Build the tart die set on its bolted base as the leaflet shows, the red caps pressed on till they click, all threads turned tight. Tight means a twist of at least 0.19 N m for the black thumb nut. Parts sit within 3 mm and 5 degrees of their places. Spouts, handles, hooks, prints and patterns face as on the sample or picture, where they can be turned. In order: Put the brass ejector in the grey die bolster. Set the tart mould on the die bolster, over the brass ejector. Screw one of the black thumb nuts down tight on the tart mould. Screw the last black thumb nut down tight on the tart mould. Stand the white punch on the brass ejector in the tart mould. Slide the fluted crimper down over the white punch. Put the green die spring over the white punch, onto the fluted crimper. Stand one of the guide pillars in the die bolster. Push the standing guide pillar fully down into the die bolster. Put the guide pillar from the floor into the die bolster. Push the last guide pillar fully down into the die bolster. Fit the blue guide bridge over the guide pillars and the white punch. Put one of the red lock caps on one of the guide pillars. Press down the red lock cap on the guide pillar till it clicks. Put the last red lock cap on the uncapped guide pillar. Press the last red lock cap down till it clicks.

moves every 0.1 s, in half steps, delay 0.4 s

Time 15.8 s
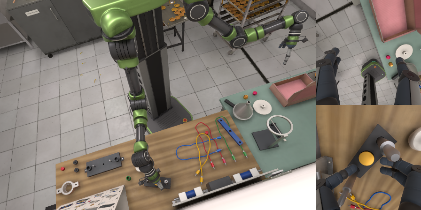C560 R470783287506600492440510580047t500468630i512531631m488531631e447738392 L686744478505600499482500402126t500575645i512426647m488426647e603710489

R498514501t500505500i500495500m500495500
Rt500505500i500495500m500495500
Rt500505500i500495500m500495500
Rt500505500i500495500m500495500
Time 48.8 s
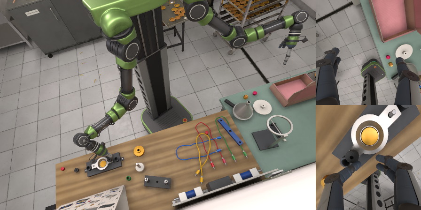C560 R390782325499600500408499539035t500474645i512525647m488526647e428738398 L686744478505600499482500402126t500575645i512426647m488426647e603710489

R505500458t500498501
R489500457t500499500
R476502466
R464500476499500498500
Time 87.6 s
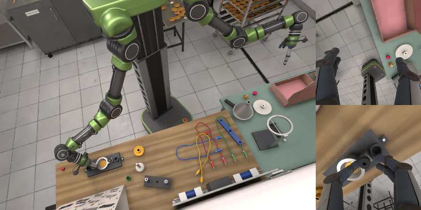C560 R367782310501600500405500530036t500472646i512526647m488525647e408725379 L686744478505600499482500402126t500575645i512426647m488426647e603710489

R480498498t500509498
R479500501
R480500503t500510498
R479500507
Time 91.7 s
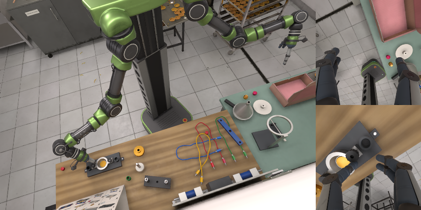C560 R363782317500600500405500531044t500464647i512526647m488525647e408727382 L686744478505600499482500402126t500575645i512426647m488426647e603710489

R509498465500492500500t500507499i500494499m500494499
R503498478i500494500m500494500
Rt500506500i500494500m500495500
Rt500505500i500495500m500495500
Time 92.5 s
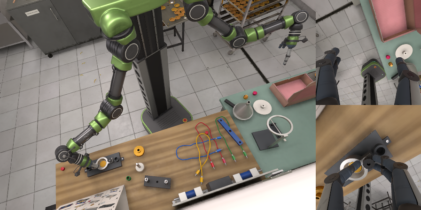C560 R369782309500600500404500527026t500474645i512517647m488517647e410725378 L686744477505600499482500402126t500575645i512426647m488426647e603710489

Rt500512495i500488496m500489496
Rt500523488i500478491m500479491
R498500501500502500500t500530483i500473487m500474488
R498498501500504500500t500528485i500475488m500476489
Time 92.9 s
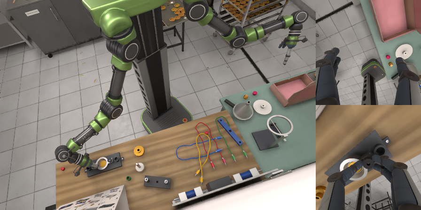C560 R369781309500600500404500527021t500480646i512517647m488518647e410725378 L686744478505600499482500402126t500575645i512426647m488426647e603710489

R498498501500506500500t500528485i500475488m500476489
R498498501500510500500t500522490i500479491m500480492
R498498501500516500500t500521491i500480492m500482493
R498498501500530500500t500524489i500478490m500479491
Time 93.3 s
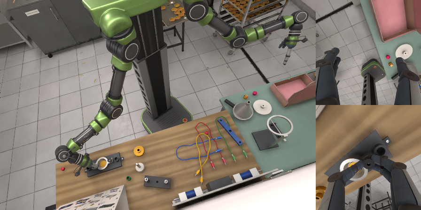C560 R369782309500600500404500528016t500482644i512515646m488515646e410725378 L686744478505600499482500402126t500575645i512426647m488426647e603710489

R498498501498542501500t500527486i500476488m500477489
R498498501498550501500t500528485i500475488m500476488
R497498499497554499500
R497498499499554498500m500476489
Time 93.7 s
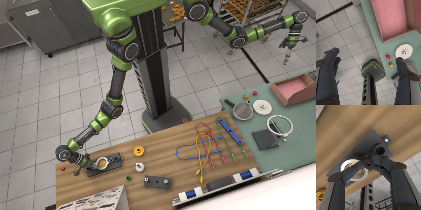C560 R369782309500600501406500534016t500482644i512515646m488515646e410726379 L686744478505600499482500402126t500575645i512426647m488426647e603710489

R497498499500552500500
R497498499500542500500
R497498499500532500500
R497498499500524500500
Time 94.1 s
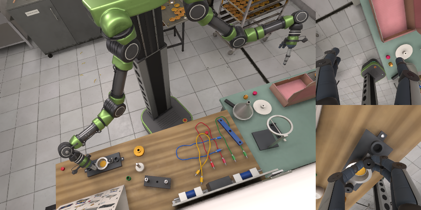C560 R369782309500600500419500558015t500482644i512515646m488515646e413729382 L686744478505600499482500402126t500575645i512426647m488426647e603710489

R498498501498522501500
R498498501498520501500
R498498501498520501500
R497498499500520500500
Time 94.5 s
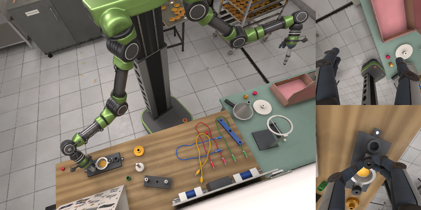C560 R369782309500600501434500575015t500482644i512515646m488515646e415731385 L686744478505600499482500402126t500575645i512426647m488426647e603710489

R497498499500520500500
R499500503500496500500
hold
Rt500527486m500474488
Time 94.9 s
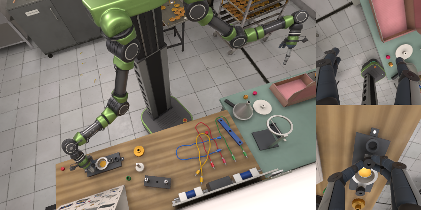C560 R369782309500600500442500582015t500482644i512515646m488515646e417732387 L686744478505600499482500402126t500575645i512426647m488426647e603710489

hold
hold
R501498502499496498500t500520491i500483493m500482492
R501498502499492498500t500506498i500495498m500494498
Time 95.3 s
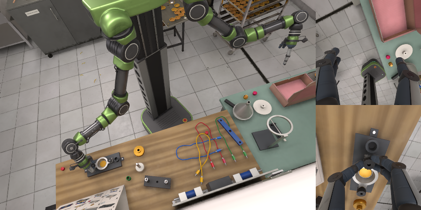C560 R369782308500600500443500582015t500482644i512514646m488516646e417732387 L686744478505600499482500402126t500575645i512426647m488426647e603710489

R503498501499490498500t500499500i500501500m500501500
R501498502500488500500t500498500i500502500m500502500
R501498502500488500500t500497500i500502500m500503500
R501498502500484500500t500496500i500504500m500505500
R501498502499460498500t500493501i500509500m500509500
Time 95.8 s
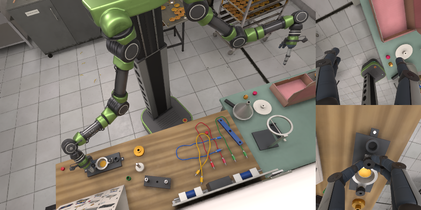C560 R369782309500600500441500581017t500482644i512515646m488516646e417732387 L686744478505600499482500402126t500575645i512426647m488426647e603710489

R499500503499434498500t500502501i500501500m500496500
R499500503497412499500t500503501m500495500
R498500501498410501500i500499500m500495500
R500498500500434500500t500505500m500495500
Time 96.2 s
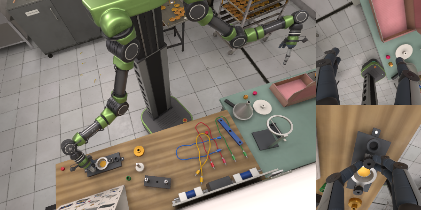C560 R370781309500600500435500576024t500478644i512519647m488519647e416731386 L686744478505600499482500402126t500575645i512426647m488426647e603710489

R500498500500464500500t500505500m500499500
Rt500505500
Rt500505498i500495499m500494498
R498498501t500516492i500485495m500484494
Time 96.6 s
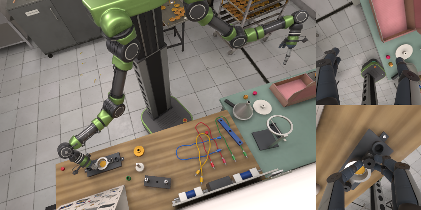C560 R370782309500600500410500543024t500479646i512521647m488518647e412727381 L686744478505600499482500402126t500575645i512426647m488426647e603710489

Rt500526486i500477491m500475489
Rt500520490i500483494m500480492
R496498499502504499500t500522489i500482493m500479491
R496496499502508499500t500525487i500480492m500477490
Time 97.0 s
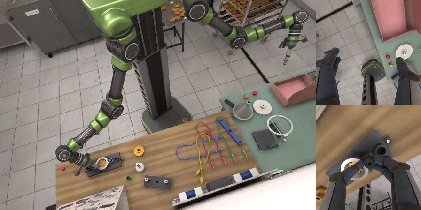C560 R370782309500600500404500528020t500482646i512521647m488518647e410726379 L686744478505600499482500402126t500575645i512426647m488426647e603710489

R496496499502512499500t500528484i500478490m500475488
R496496499500520500500
R496496499498534501500
R496496499498546501500t500527485
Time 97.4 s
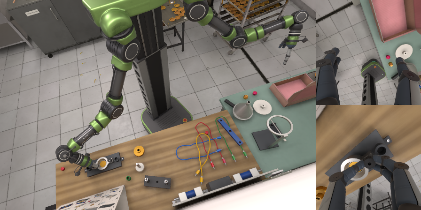C560 R370782309500600500404500529016t500484644i512518646m488516646e410726379 L686744478505600499482500402126t500575645i512426647m488426647e603710489

R496496499498554501500
R495496498500550500500
R498500501500494500500
hold
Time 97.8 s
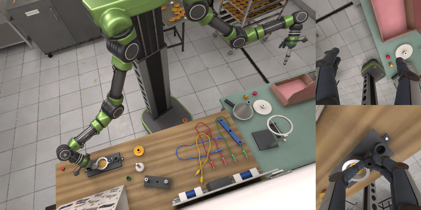C560 R370782309500600501408500540015t500484644i512518646m488516646e411727380 L686744478505600499482500402126t500575645i512426647m488426647e603710489

hold
hold
hold
R498498501t500522489i500482493m500480492
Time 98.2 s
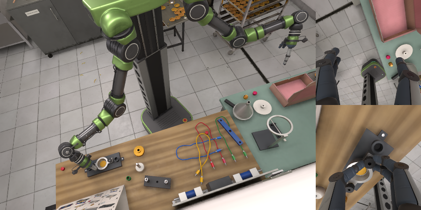C560 R370782309500600501415499552015t500484644i512518646m488515646e413729382 L686744478505600499482500402126t500575645i512426647m488426647e603710489

R496496501t500509497i500493498m500492498
Rt500499500i500501500m500501500
R498496501t500498500i500502500m500502500
R498494501t500498500i500503500m500503500
Rt500497500i500504500m500504500
Rt500493500i500506500m500508499
R498494501t500493500i500504500m500508499
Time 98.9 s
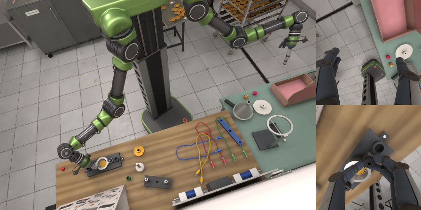C560 R370782309500600501412500547018t500482645i512519646m488516647e412728381 L686744478505600499482500402126t500575645i512426647m488426647e603710489

R499482503t500495501m500505500
R501470502
R508462506
R520462510496498501500t500503500i500497500m500496500
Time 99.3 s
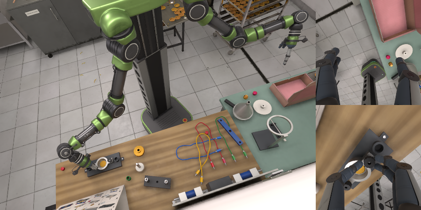C560 R370781309500600501412500548029t500477645i512524646m488522646e412728381 L686744478505600499482500402126t500575645i512426647m488426647e603710489

R544462517487492506500t500504499i500498500m500497500
R565462524478486510500t500513496i500491498m500491498
R579464528469482513500t500503500i500499500m500498500
R584468530465478514500t500509497i500493498m500492498
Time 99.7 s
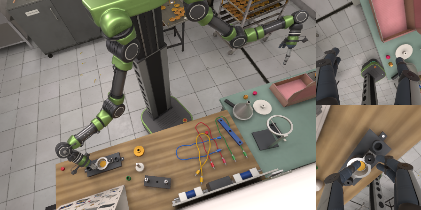C560 R371776309500600501412500548035t500474646i512526646m488526647e412728381 L686744478505600499482500402126t500575645i512426647m488426647e603710489

R586474528461476516500t500494502i500502501m500502501
R587478525460476514500
R588482522460476512500
R588486522459476510500
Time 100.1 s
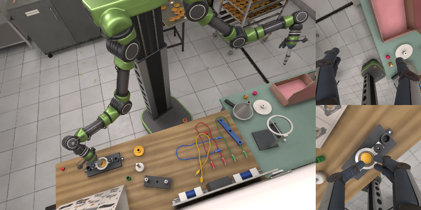C560 R381770312494599487409500541021t500482644i512521645m488520646e421734389 L686744478505600499482500402126t500575645i512426647m488426647e603710489

R588492521458476508500
R589494518458476508500m500501500
R587498514458476506500
R587502512458476506500
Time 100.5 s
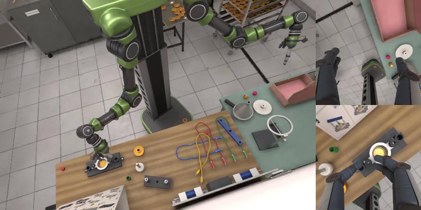C560 R396766316489593464404500528027t500477645i512522646m488521646e434740404 L686744478505600499482500402126t500575645i512426647m488426647e603710489

R586508510459476504500
R587514508458476502500
R586520504458476500500
R585526500457476498500
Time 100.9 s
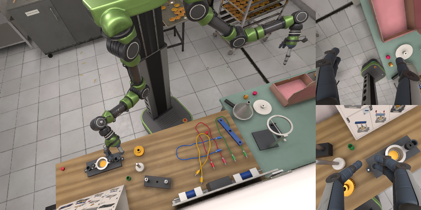C560 R411765318492581442401500514028t500477645i512522646m488522647e446741419 L686744478505600499482500402126t500575645i512426647m488426647e603710489

R581530495459478497500
R576534493463480498500
R560532490474486498500
R543528489484492497500
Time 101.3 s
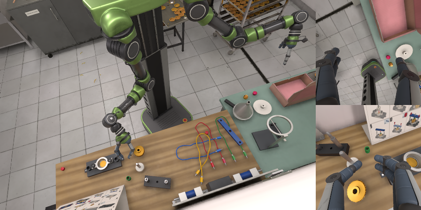C560 R426767318500564424400500500028t500477645i512522646m488522647e454739432 L686744478505600499482500402126t500575645i512426647m488426647e603710489

R522518490493496498500
hold
hold
R498500501
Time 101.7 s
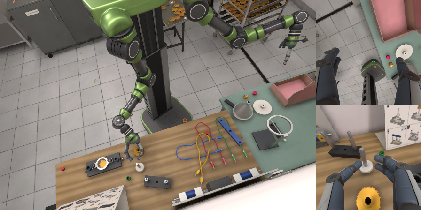C560 R439772316509548413401499490028t500477645i512522646m488522647e456738439 L686744478505600499482500402126t500575645i512426647m488426647e603710489

hold
hold
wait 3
R497500499
hold
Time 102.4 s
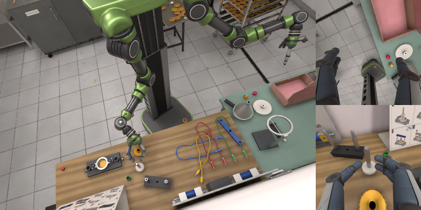C560 R441774315510547412401500489028t500477645i512522646m488522647e456738440 L686744478505600499482500402126t500575645i512426647m488426647e603710489

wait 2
R499508490
R500516481500498500500
R502522474
R501522472t500504500i500497500m500496500
R501520472t500505500i500496500m500495500
R500518477t500505500
R499512485t500505500i500496500m500495500
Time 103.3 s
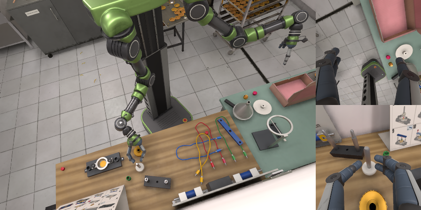C560 R441775314510547412401500488028t500477645i512522646m488522647e455738439 L686744478505600499482500402126t500575645i512426647m488426647e603710489

Rt500505500i500496500m500495500
Rt500505500i500496500m500495500
R497500499t500501500i500496500m500495500
Rt500499500i500496500m500499500
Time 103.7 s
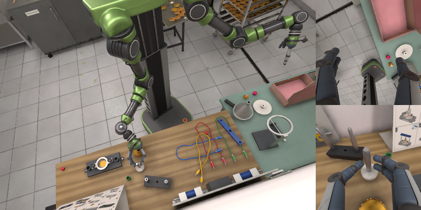C560 R442778309511547412401500488020t500481645i512519646m488518647e452739435 L686744478505600499482500402126t500575645i512426647m488426647e603710489

Ri500496501
Ri500496501m500501500
Rt500504499i500499499m500497499
Rt500510496i500495497m500493497
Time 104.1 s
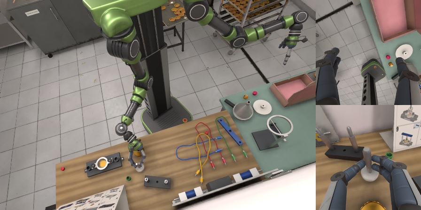C560 R442779309511547412401500488012t500485646i512514646m488514647e452739434 L686744478505600499482500402126t500575645i512426647m488426647e603710489

Rt500515494i500491495m500488496
Rt500515493i500489495m500488495
Rt500513494
hold
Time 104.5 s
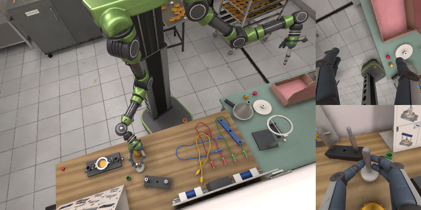C560 R442779308511547412401500488011t500484646i512512647m488513647e452739434 L686744478505600499482500402126t500575645i512426647m488426647e603710489

hold
R498496501
R496492501
R488482502
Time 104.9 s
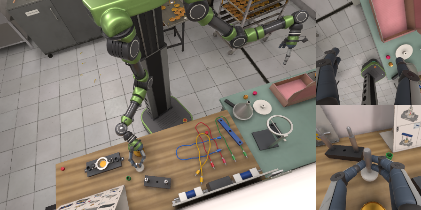C560 R442779308511547412401500488008t500487644i512512646m488512646e452739434 L686744478505600499482500402126t500575645i512426647m488426647e603710489

R475470502499502498500
R448454503499506498500
R421440504500512500500
R398434506500518500500
R386434508500520500500
